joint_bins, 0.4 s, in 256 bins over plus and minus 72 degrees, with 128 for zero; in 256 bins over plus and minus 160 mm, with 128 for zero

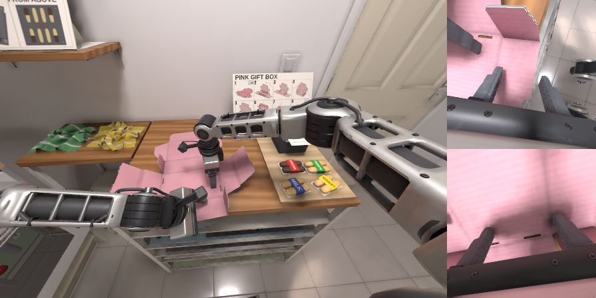R joints 84 13 -103 76 87 -75 -28, 481 -30 15, 0 0 -100, 100 3 0, 95. L joints 75 38 -110 127 36 -48 15, 336 7 16, 28 -51 -81, -95 -3 -31, 60. Torso joints 443. Base. Head -10 42. Camera 121 -15 463, 73 -13 -67, -17 -98 0

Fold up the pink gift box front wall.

128 128 128 128 128 128 128 222 135 128 129 127 137 129 126 138 129 128 128 128 128 128
